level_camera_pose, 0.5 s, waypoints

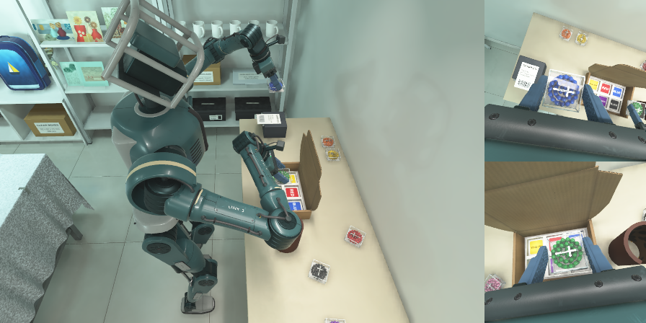R 148 771 661, 67 74 4, 9 -3 -100, 57. L 133 588 963, 50 86 7, 13 1 -99, 57. Base. Camera 960, 0 73 68, 100 0 0
R537693415567574504509497400057 L533647491550586507513501401057 B500500500

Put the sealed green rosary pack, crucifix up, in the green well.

R520718445571570502503500400047 L533647491550586507513501401047
